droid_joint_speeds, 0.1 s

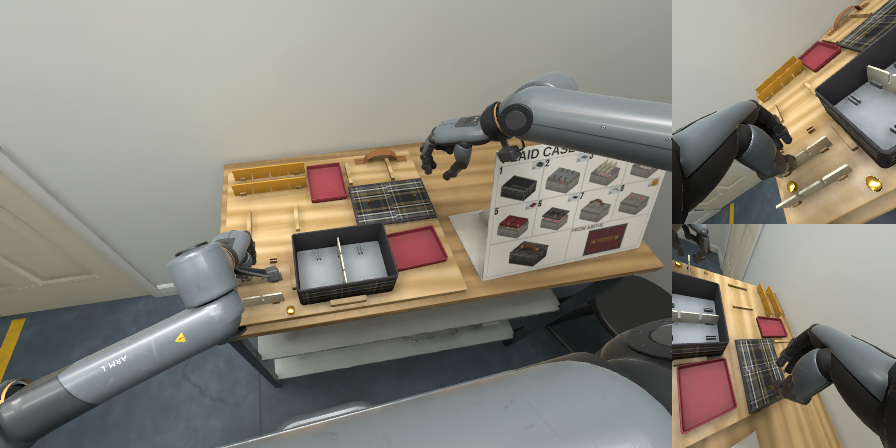R joints 28 94 -42 117 97 -37 -15, 530 -328 208, 1 0 -100, 75 66 1, 20, tips 17 28 123, 25 65 125, 6 65 125, -13 40 67. L joints 20 50 -62 127 4 -75 74, 452 94 100, 0 0 -100, -100 7 0, 18, tips 17 -30 124, 25 -64 125, 6 -64 125, -13 -40 67. Torso joints 739. Base. Head -13 55. Camera 120 -16 682, 56 -13 -82, -22 -98 0

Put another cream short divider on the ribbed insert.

[0.00, 0.00, 0.00, 0.00, 0.00, 0.00, 0.00, 0.78, 0.000, 0.000, 0.000, 0.000, 0.000, 0.000, 0.000, 0.000, 0.000, 0.000, 0.000, 0.000, -0.01, 0.00, 0.01, -0.02, 0.02, 0.01, 0.02, 0.81, 0.000, 0.000, 0.000, 0.000, 0.000, 0.000, 0.000, 0.000, 0.000, 0.000, 0.000, 0.000, 0.000, 0.000, 0.000, 0.00, 0.00, 0.00]
